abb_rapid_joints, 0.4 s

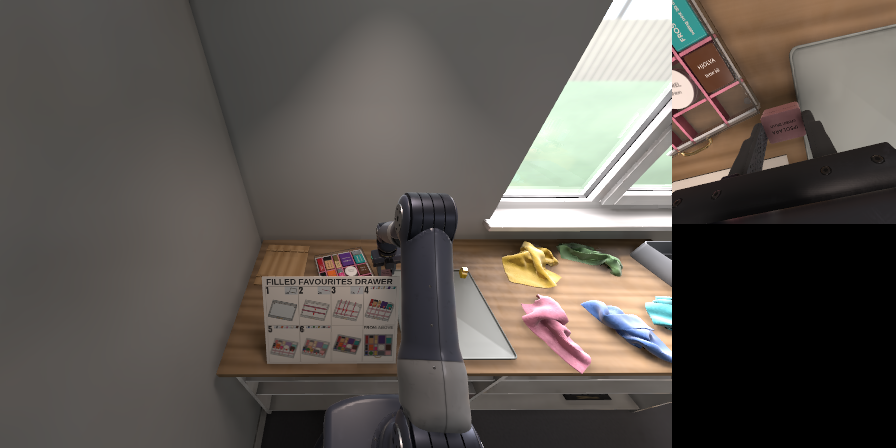R joints 3 58 73 -9 47 -2, 593 -56 97, 3 -11 -99, 8 -99 11, 43. Torso joints 589. Base. Camera 27 152 825, 77 -1 -64, -1 -100 0
MoveAbsJ [3.4,58.1,72.9,-8.6,47.3,-2.3], vmax, fine, tool0;
g_MoveTo 42.9;
Set_torso [589.2];
Set_base [0.0,0.0,0.0];

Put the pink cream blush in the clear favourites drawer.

MoveAbsJ [-5.1,61.5,68.1,-13.0,48.9,-0.5], vmax, fine, tool0;
g_MoveTo 32.9;
Set_base [0.0,-0.2,0.0];
